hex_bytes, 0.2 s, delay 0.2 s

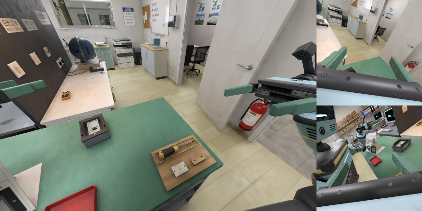R 205 135 198, -98 12 -13, -9 28 96, 110. L -362 131 258, 24 13 96, 97 -10 -23, 110. Base. Head -9 38. Camera 513, 0 61 79, 100 0 0

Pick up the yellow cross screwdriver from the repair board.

8008008008008008000008008008008008008000008387FE7D7800800
